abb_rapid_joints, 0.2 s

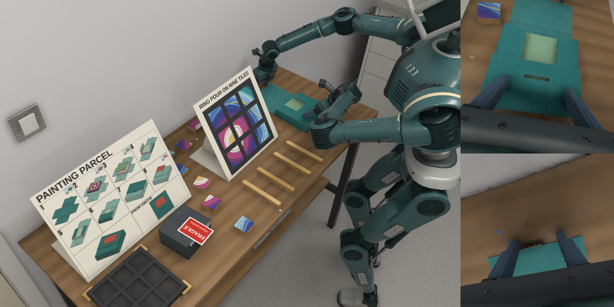R joints 79 33 -106 54 85 -60 57, 614 -320 16, 17 -11 -98, -51 -86 1, 60. L joints 65 -5 -105 97 21 -75 86, 370 -179 53, 57 -35 -75, -51 -86 1, 90. Torso joints 438. Base. Camera 367 1168 1129, 17 -68 -71, -97 -25 0
T_ROB_R: MoveAbsJ [79.1,32.6,-106.4,53.9,85.0,-60.1,56.6], vmax, fine, tool0;
T_ROB_R: g_MoveTo 60.2;
T_ROB_L: MoveAbsJ [64.8,-5.4,-104.6,97.0,21.4,-74.9,85.6], vmax, fine, tool0;
T_ROB_L: g_MoveTo 90.1;
Set_torso [437.6];
Set_base [0.0,0.0,0.0];

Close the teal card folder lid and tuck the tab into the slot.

T_ROB_R: MoveAbsJ [79.7,32.8,-106.5,51.8,87.2,-59.8,51.8], vmax, fine, tool0;
T_ROB_R: g_MoveTo 60.1;
T_ROB_L: MoveAbsJ [64.3,-5.0,-104.5,96.9,22.0,-73.8,85.7], vmax, fine, tool0;
T_ROB_L: g_MoveTo 89.6;
Set_torso [436.7];
Set_base [0.0,0.1,0.0];
